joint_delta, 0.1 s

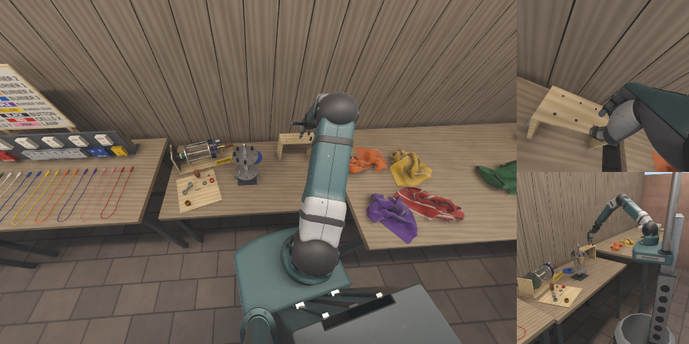R joints 27 49 86 8 6, 675 -287 238, 5 5 -100, 85 -52 2, 13, tips 15 27 124, 15 67 125, 6 44 74. Torso joints 704. Camera 10 154 926, 56 -15 -82, -26 -96 0

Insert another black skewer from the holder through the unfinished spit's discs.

R537547435513499499t500501500i500499500m500500500
